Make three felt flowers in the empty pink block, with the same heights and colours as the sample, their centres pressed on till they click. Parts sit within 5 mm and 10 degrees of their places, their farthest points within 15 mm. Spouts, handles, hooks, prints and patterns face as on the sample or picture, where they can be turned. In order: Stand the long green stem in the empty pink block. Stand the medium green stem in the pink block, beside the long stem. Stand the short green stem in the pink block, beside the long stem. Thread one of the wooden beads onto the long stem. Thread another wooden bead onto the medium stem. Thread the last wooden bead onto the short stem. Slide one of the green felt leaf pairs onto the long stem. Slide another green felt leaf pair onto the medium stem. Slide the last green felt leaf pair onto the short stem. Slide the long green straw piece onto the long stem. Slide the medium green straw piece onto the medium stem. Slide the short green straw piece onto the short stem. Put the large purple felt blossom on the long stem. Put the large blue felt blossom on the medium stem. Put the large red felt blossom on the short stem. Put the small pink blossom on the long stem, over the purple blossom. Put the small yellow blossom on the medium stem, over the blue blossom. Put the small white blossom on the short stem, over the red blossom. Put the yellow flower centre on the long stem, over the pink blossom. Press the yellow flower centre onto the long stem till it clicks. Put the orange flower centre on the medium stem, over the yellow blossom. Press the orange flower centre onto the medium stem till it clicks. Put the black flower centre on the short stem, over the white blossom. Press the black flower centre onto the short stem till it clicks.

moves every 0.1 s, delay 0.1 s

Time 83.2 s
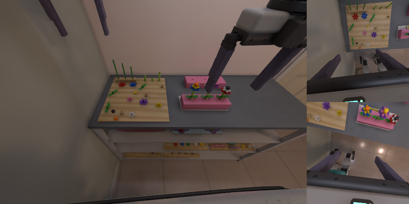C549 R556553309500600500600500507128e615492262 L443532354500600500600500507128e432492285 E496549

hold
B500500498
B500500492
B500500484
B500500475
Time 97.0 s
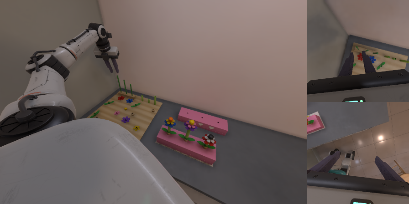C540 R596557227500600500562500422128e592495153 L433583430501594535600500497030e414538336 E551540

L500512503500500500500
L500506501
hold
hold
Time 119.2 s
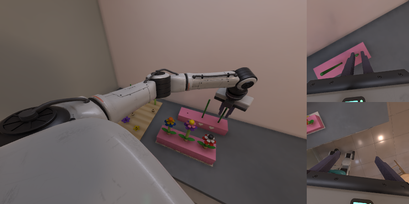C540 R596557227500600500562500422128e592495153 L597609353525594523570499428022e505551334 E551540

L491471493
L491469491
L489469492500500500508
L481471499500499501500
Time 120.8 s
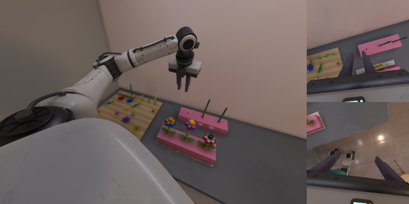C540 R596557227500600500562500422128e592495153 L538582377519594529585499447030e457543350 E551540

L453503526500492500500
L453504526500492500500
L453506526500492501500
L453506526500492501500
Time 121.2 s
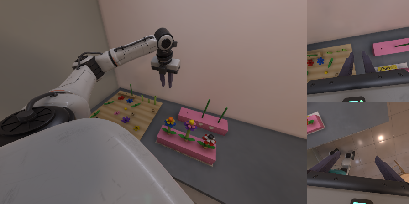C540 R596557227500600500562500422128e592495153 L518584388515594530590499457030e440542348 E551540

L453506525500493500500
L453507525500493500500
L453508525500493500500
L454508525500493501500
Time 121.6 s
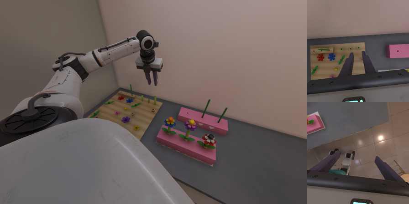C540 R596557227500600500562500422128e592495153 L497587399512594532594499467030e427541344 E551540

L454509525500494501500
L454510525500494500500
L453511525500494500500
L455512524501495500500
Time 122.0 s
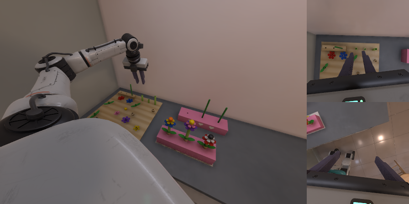C540 R596557227500600500562500422128e592495153 L477591410509594532597499476030e417540339 E551540

L458513523501496500500
L464514520500496501500
L473514516500497501500
L484512511
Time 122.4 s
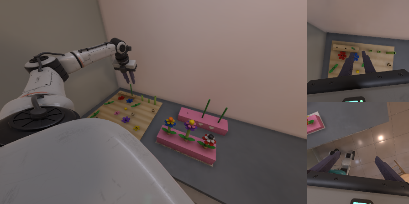C540 R596557227500600500562500422128e592495153 L460597419506594533598500482030e413539336 E551540

L492508507501499500500
L497505503
hold
L500500500
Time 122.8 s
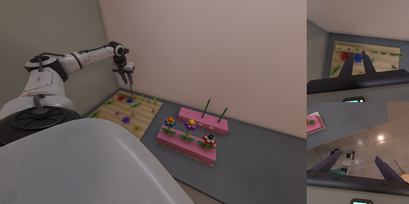C540 R596557227500600500562500422128e592495153 L457600422506594533599500483030e413539336 E551540

hold
hold
hold
L501500500
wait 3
L500504503
L500510505
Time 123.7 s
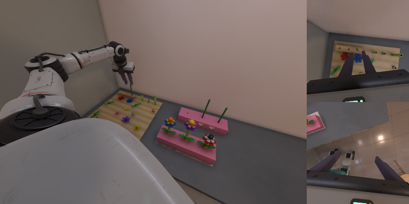C540 R596557227500600500562500422128e592495153 L457600422506594534599500483030e413539336 E551540

L500517507
L501521508
L501521508
L501520507
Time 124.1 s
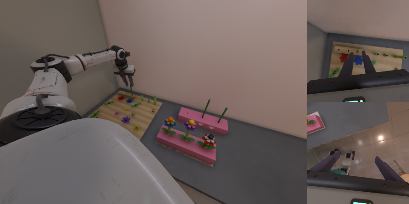C540 R596557227500600500562500422128e592495153 L457606425506594533599500483030e415541337 E551540

L501516505
L501512504
L501508504
L500505502
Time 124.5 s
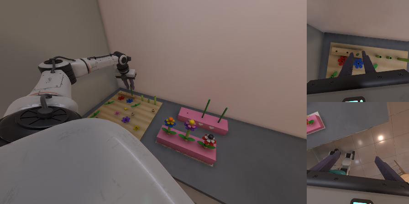C540 R596557227500600500562500422128e592495153 L458614427506594533599500483030e418543339 E551540

L500503501
hold
L500500500
L500499500500500500470
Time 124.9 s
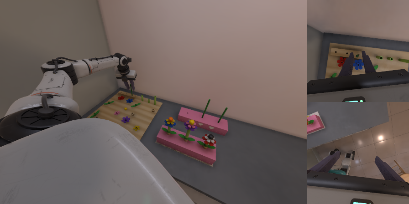C540 R596557227500600500562500422128e592495153 L458615428506594534599500483030e419543339 E551540

hold
L500500500
hold
hold
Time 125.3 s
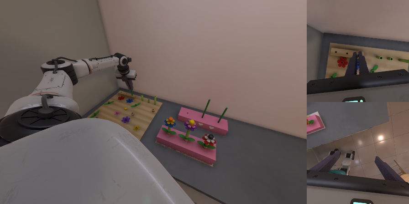C540 R596557227500600500562500422128e592495153 L458615428506594534599500483007e419543339 E551540

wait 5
L500501500
hold
hold
L499495500
L499487500
L500476500
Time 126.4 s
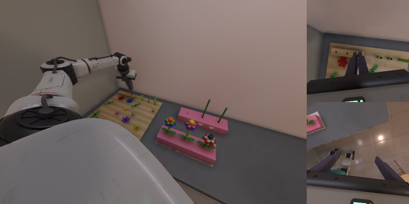C540 R596557227500600500562500422128e592495153 L457614428506594534599500483007e418543339 E551540

L501469500
L504465498500501500500
L510466495500502500500
L521469488500504500500
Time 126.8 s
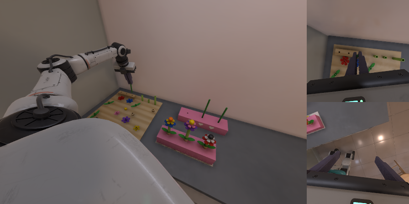C540 R596557227500600500562500422128e592495153 L459600427506594534598500482007e418541339 E551540

L534474481500505500500
L542481477500506501500e507498505
L545488476500508500500e509498506
L546494475499509500500e510500507
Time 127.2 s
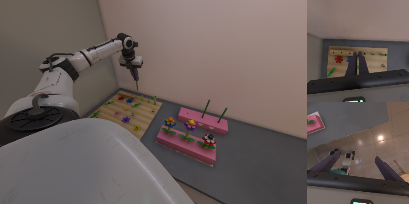C540 R596557228500600500563500422128e592495153 L474590419508594534597501474007e419541340 E551540

L547498474499509500500e512502508
L548499474500509499500e514502507
L547501475500510499500
L546503475499510500500
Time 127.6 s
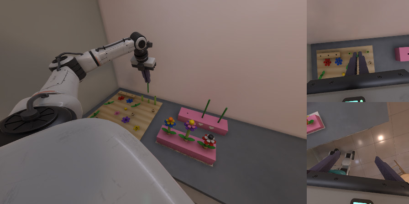C540 R596557227500600500562500422128e592495153 L494589408513594532592500461007e425541343 E551540

L546505474499510500500
L547505474500510500500
L547506475500510499500
L547507475500510499500e525504507
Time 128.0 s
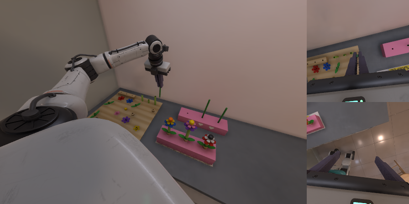C540 R596557227500600500562500422128e592495153 L514591397517594529585501447007e434543347 E551540

L546507475500510500500e529501507
L546507475500509500500
L546508475500508500500
L545508475500507500500
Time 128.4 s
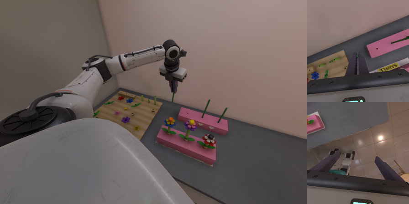C540 R596557227500600500562500422128e592495153 L535594386521594526577500436007e447545350 E551540

L542508476500507499500
L536507480500505499500
L529506484500503500500
L520505489500502500500
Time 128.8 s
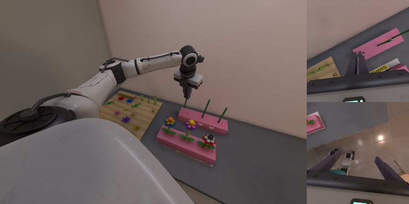C540 R596557227500600500562500422128e592495153 L552597376524594524571500430007e461547350 E551540

L512504494500502499500
L505503498
hold
hold
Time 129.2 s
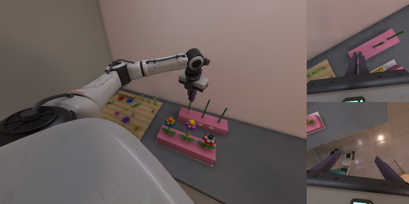C540 R596557227500600500562500422128e592495153 L556599374525594524570500428007e466548350 E551540

hold
hold
L499505499
L499510499
L500513499
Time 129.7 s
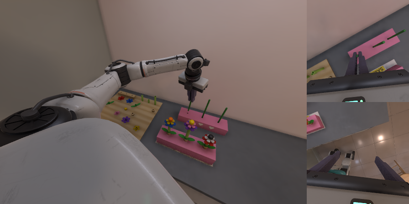C540 R596557227500600500562500422128e592495153 L556600373525594524570500428007e466549350 E551540

L500512500
L500510500
L500508500
L500511500
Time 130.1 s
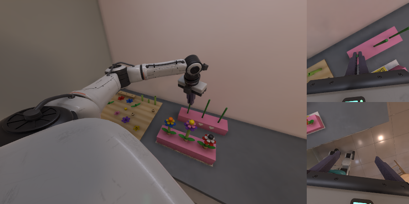C540 R596557227500600500562500422128e592495153 L556605373525594524570500428007e465551349 E551540

L500515500e500502500
L500519500
L500521500
L500519500
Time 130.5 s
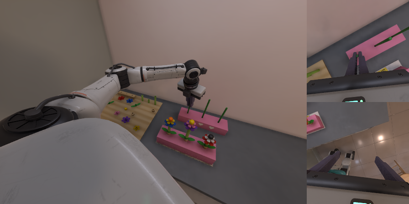C540 R596557227500600500562500422128e592495153 L556610373525594524570500428007e465552350 E551540

L500514500
hold
L500506500
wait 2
L500503499
L500501499500500501515
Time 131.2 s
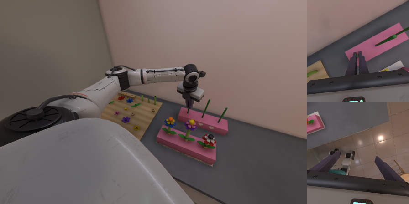C540 R596557228500600500562500422128e592495153 L556613374525594524570500428007e465553349 E551540

L500500499
hold
L499500499499500500500
hold
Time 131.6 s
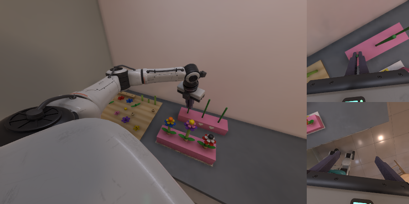C540 R596557227500600500562500422128e592495153 L556613373524594524570501428017e465553349 E551540

hold
L500499500
L497496497
L494491494
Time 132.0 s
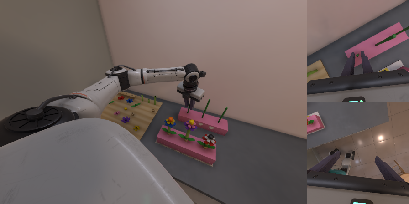C540 R596557227500600500562500422128e592495153 L556613373524594524570500428022e465553349 E551540

L489484490
L484480488500499500512
L478482493500498500500
L472488501500497500500
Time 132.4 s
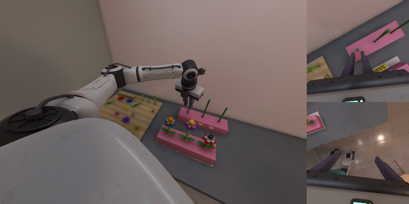C540 R596557227500600500562500422128e592495153 L551607369524594524570500429022e460551350 E551540

L464497510501496499500
L457506517501494499500
L455512520501493499500
L456517519501492499500
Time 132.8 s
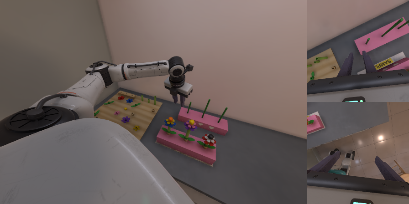C540 R596557227500600500562500422128e592495153 L536605373524593527575500433034e445549349 E551540

L457520518501492499500
L457521518501492499500
L459522517502493499500
L461522515502494500500
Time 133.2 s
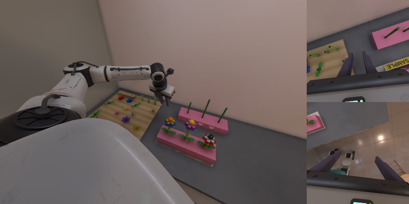C540 R596557227500600500562500422128e592495153 L517613381522592531582500443034e429548344 E551540

L468519512501495500500
L475516510500496500500
L483513507500498500500
L490509504
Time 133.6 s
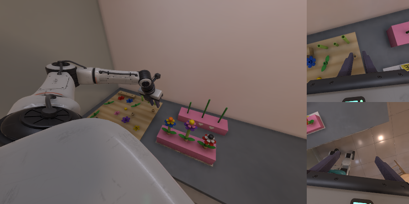C540 R596557227500600500562500422128e592495153 L503622386520592535586500449034e420545340 E551540

L496504501
hold
L500500500
hold
